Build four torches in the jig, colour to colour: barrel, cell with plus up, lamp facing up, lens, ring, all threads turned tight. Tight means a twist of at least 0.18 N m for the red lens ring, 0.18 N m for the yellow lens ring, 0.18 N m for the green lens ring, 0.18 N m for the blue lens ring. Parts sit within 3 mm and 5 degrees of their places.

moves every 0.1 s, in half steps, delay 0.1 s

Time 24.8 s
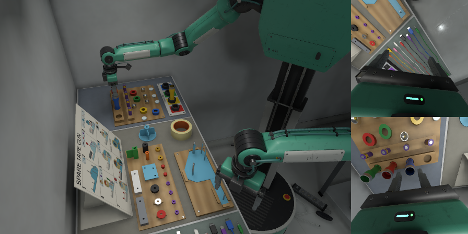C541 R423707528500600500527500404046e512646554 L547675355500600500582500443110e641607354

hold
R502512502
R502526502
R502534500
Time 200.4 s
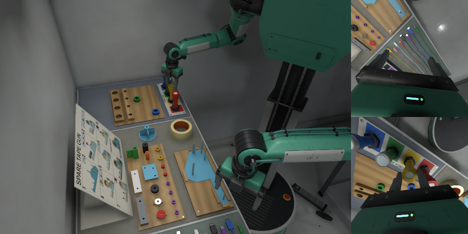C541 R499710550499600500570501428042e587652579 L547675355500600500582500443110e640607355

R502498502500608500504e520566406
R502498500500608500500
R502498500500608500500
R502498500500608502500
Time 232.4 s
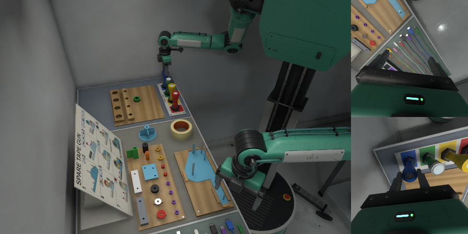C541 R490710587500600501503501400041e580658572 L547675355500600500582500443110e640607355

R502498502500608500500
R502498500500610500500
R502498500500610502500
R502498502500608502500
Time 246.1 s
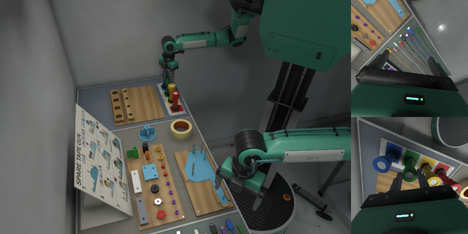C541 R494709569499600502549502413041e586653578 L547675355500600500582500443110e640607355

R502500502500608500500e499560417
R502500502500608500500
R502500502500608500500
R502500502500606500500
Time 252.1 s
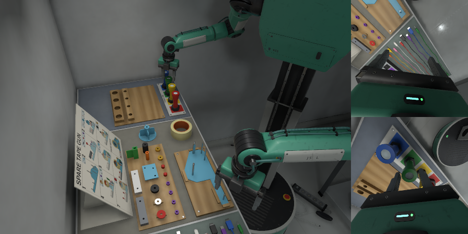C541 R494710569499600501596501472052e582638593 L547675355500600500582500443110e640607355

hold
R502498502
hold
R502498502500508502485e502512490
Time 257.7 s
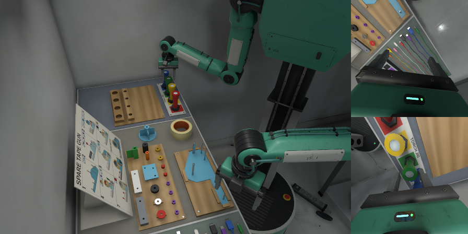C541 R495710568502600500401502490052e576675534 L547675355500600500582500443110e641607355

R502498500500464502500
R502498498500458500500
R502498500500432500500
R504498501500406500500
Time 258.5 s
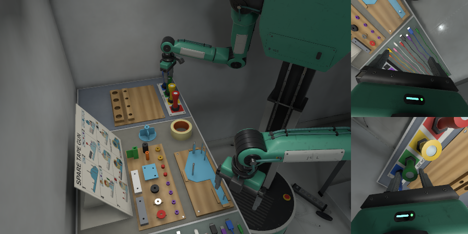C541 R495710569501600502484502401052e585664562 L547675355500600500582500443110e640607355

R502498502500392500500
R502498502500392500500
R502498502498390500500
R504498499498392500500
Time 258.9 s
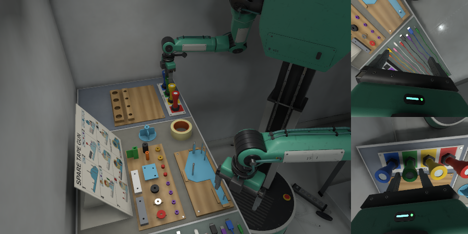C541 R494710569499600502563502422052e585651580 L547675355500600500582500443110e640607355

R504498499498392500500e485440563
R502496500498398500500
R502496502500432500500
R502498502500470500500
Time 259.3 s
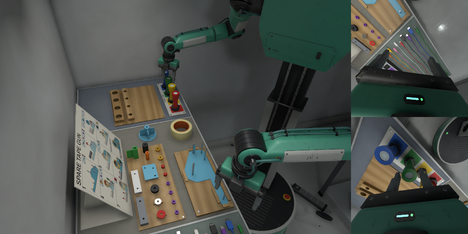C541 R494710569499600501596501473052e582638592 L547675355500600500582500443110e640607355

hold
hold
R502498500500546502485
R502498500500592502500
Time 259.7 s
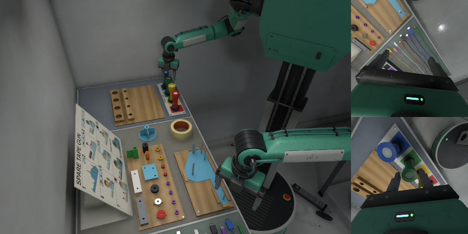C541 R494710569498600501592502462041e583640591 L547675355500600500582500443110e640607355

R504498499500608500500e520570432
R502498500500608500493
R502498500500610500500
R502498500500610500504
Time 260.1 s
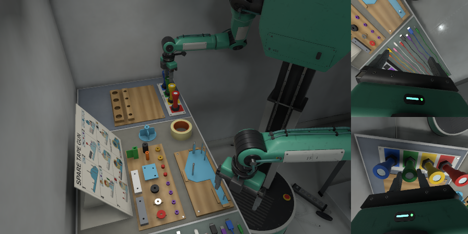C541 R494710569500600502524502403041e586654576 L547675355500600500582500443110e640607355

R502498502500610500500e497560413
R502498502500608502500
R502498500500610502500
R502498502500608500500
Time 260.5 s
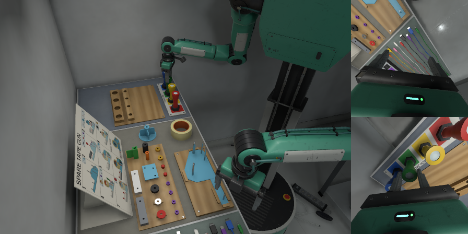C541 R495710568501600502454502411041e585666557 L547675355500600500582500443110e640607355

R502498502500610500500
R502498502500610502500
R502496502500608502500
R502496500500600500500
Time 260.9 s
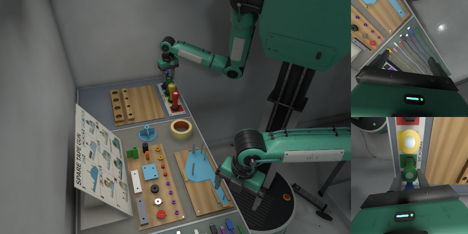C541 R495710568502600500401502485041e578674537 L547675355500600500582500443110e640607355

R502498500500570500500
R502498500500524502511
R502496502500462502500
R502496502500414500500
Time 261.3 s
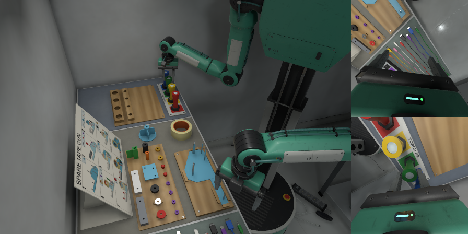C541 R495710568502600501400502493052e576675533 L547675355500600500582500443110e640607355

R502498502500394500500
R502500502498390500500
R502498500498390500500
R504498499500390500500
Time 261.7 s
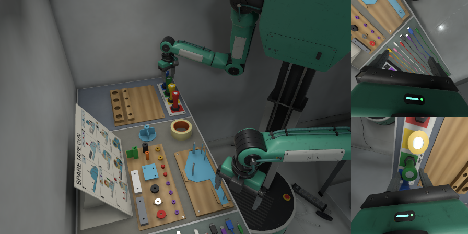C541 R495710569502600501437502422052e583668552 L547675355500600500582500443110e640607355

R502498500500392500500
R502498500498392500500
R502498502498392500500
R504498501500392500500
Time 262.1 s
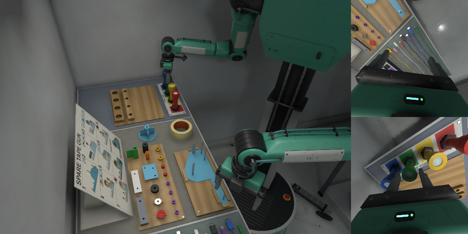C541 R494710569500600502526502403052e586658572 L547675355500600500582500443110e640607355

R504498499500390500500
R502498500498392500500
R502498502498394500500
R504498501498400500500e482442553
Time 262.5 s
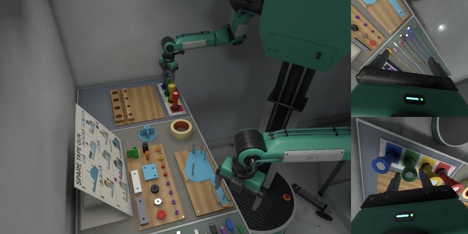C541 R494710569499600502583502445052e584643588 L547675355500600500582500443110e640607355

R504498501498432500500
R502498500498476500485
R502496500500536502500
R500496500500586502500
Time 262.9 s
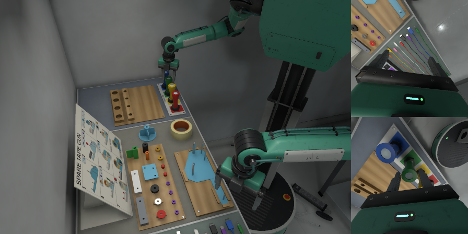C541 R494710569498600501592502461042e583640591 L547675355500600500582500443110e640607355

R502498500500606500493e516568435
R502498500500610500500
R502498500502610500500
R502498502500610500500
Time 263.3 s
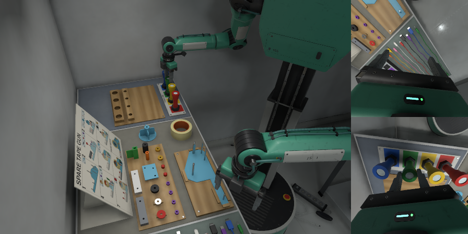C541 R494710569500600502534502406041e586654576 L547675355500600500582500443110e640607355

R502498502500610502500e499562415
R502498502500608502500
R502498500500608500500
R502498502500608500500
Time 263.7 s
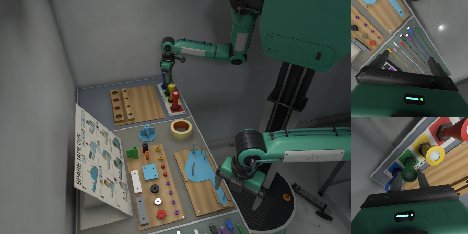C541 R495710568501600501453502412041e585666558 L547675355500600500582500443110e640607355

R502498502500610500500
R502498502500610500500
R502496502500608500500
R502496500500600502500
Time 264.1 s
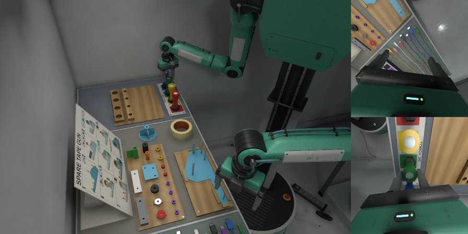C541 R495711568502600500403502476041e578674538 L547675355500600500582500443110e640607355

R502498500500568502500
R502498500500524500511
R502496502500464500500
R502496502500414502500
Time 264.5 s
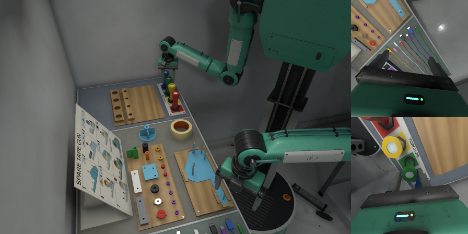C541 R495710568502600500400502494052e576675534 L547675355500600500582500443110e641607355

R502498502500392502500
R502500502500390500500
R502498500500390500500
R504498497500392500500
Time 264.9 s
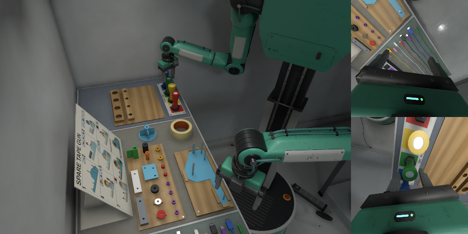C541 R495710569501600502437502422052e583668553 L548675355500600500582500443110e640607355

R502498500498392500500
R502498502498390500500
R502498502500390500500
R504498501500394500500
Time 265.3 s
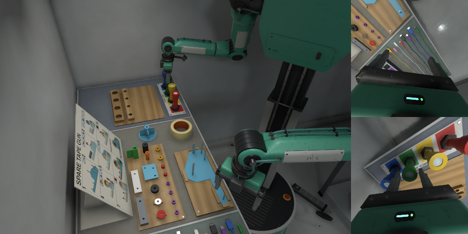C541 R494710569500600502515502401052e586657572 L547675355500600500582500443110e640607355

R504498501498392500500
R502498500498390500500
R502498500498392500500e481438562
R504498501500400500500
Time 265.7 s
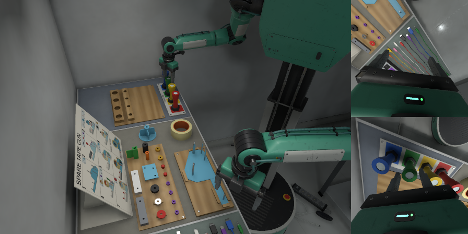C541 R494710569499600501583502445052e584643588 L547675355500600500582500443110e640607355

R504498501500432500500
R502498500498468500500
hold
hold
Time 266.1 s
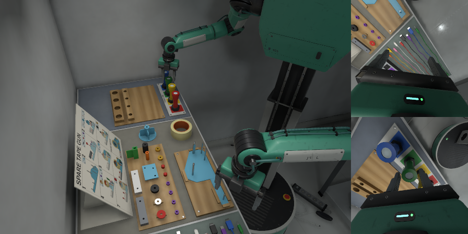C541 R494710569499600500597502475052e582637593 L547675355500600500582500443110e640607355

hold
R502496502500540500481
R502498502502582500500e517554453
R502498500502596500500
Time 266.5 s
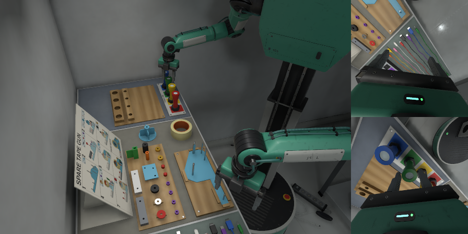C541 R494710569499600501585501447042e584643589 L547675355500600500582500443110e640607355

R502498500500598502500
R502498500500598502500
R502498500500598500500e505560428
R500498500500596500500
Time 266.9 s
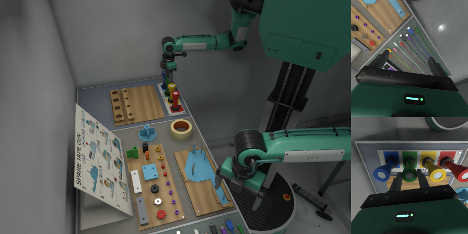C541 R494710569500600502526502403041e586655574 L547675355500600500582500443110e640607355

R502498500500592500500
R502498502500572500500
R502498502500550502500
R502498502500540502500
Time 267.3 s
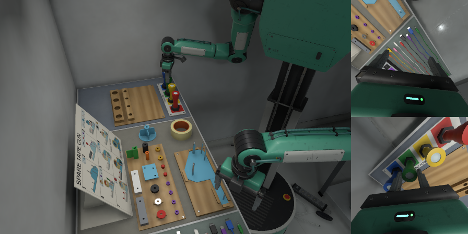C541 R495710568501600502470502404041e585663562 L547675355500600500582500443110e640607355

R502498502500538500500
R502498502500538500500
R502498502500538500500
R502498502500538500500
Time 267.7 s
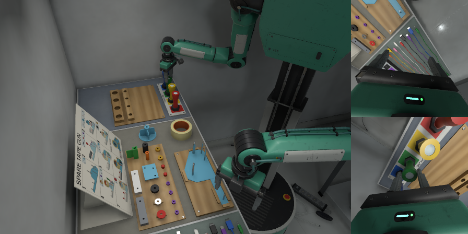C541 R495710568501600501444502417041e584667556 L547675355500600500582500443110e640607355

R502498502500536500500
R502498502500486500500
hold
R504498501
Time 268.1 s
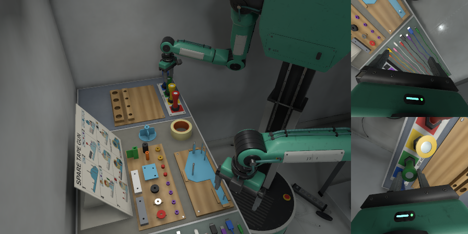C541 R495710569502600501443501418041e584667556 L547675355500600500582500443110e640607355

R504498499500498500490
hold
R502498500500506500500
R502498500500520500500
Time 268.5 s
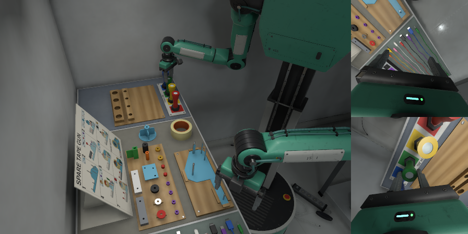C541 R495710568501600501442502419041e584667555 L547675355500600500582500443110e640607355

R502498500500526500500
R502498500500524500500
R502498500500518500500
R502498500500512500500
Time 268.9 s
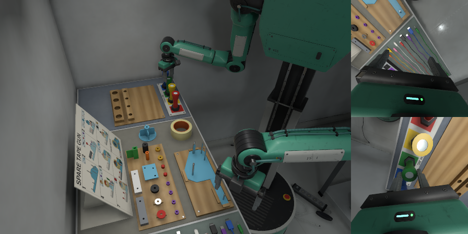C541 R495711568502600501429502429041e583669551 L547675355500600500582500443110e640607355

R504498499500508500500
hold
hold
R502498500500502500511
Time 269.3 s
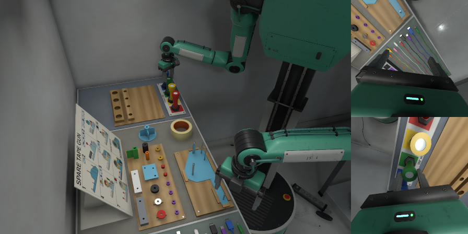C541 R495711568502600501427502431041e583669551 L547675355500600500582500443110e640607355

hold
hold
R502498502
R504484501
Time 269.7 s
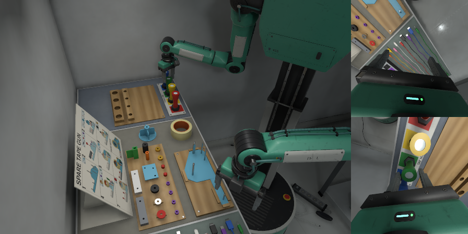C541 R495711568502600501427502432052e583669551 L547675355500600500582500443110e640607355

R504456501
R509428503500500500528
R519408505e500484536
R538418510e524468561
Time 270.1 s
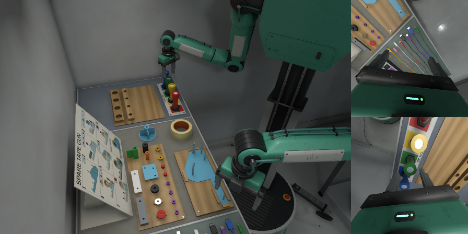C541 R496696569502600501427502432077e582668555 L547675355500600500582500443110e640607355

R557452518e555458568
R561478517e564456559
R548492513e553460544
R529498508e533468533
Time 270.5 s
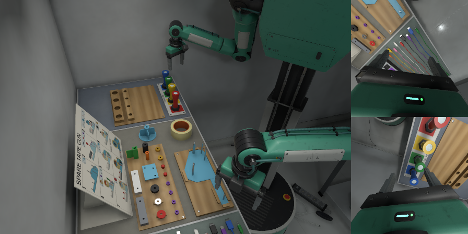C541 R507689572501600501427502432080e595658567 L548675355500600500582500443110e640607355

R517500504e520478525
R508500501e508488515
hold
hold
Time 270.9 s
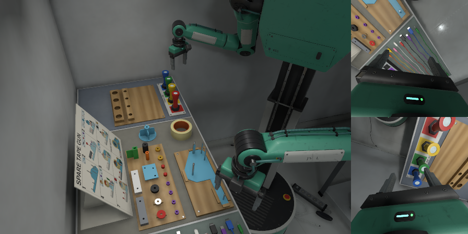C541 R509690572502600501427502432080e598655571 L547675355500600500582500443110e640607355

hold
R504498501
hold
hold
hold
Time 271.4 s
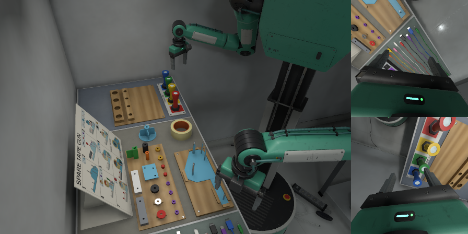C541 R509690572502600501427502432080e598655571 L547675355500600500582500443110e640607355

hold
hold
hold
hold
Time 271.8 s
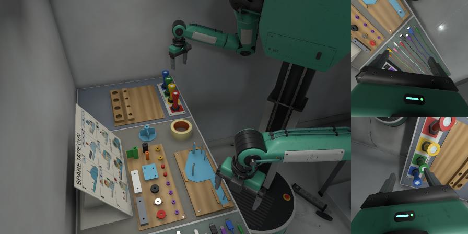C541 R509690572502600501427502432080e598655571 L547675355500600500582500443110e640607355

hold
hold
hold
hold
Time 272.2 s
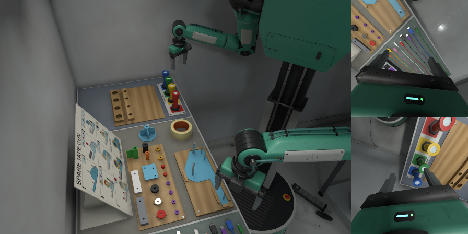C541 R509690572502600501427502432080e598655571 L547675355500600500582500443110e640607355

done
